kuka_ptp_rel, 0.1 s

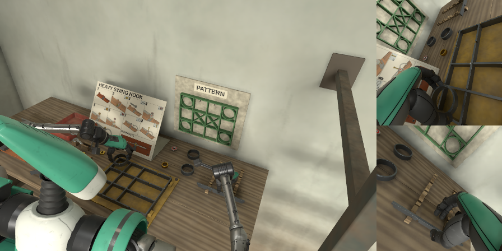R joints -23 84 54 116 72 -71 33, 527 -424 58, 0 0 -100, 99 -17 0, 28, tips 14 25 124, 24 69 125, 7 68 125, -10 40 66, -21 39 60. L joints 133 47 -105 116 88 -49 17, 538 40 68, 12 4 -99, -58 81 -4, 56, tips 15 -8 124, 24 -78 125, 6 -78 125, -10 -43 56, -22 -42 51. Torso joints 101. Base. Camera -197 -429 851, 80 18 -57, 26 -96 6

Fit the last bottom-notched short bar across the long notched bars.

R: PTP_REL {A1 -0.32, A2 -0.49, A3 -0.45, A4 0.35, A5 -0.61, A6 0.56, A7 0.12}
R: GRIP(21.4)
R: SET_thumb({thumb_x 0.0, thumb_y 3.0, thumb_z 0.0})
R: SET_index({index_x 0.0, index_y -3.0, index_z 0.0})
R: SET_middle({middle_x 0.0, middle_y -3.0, middle_z 0.0})
L: PTP_REL {A1 -0.18, A2 0.12, A3 -0.14, A4 0.16, A5 -0.32, A6 0.17, A7 0.10}
L: GRIP(41.2)
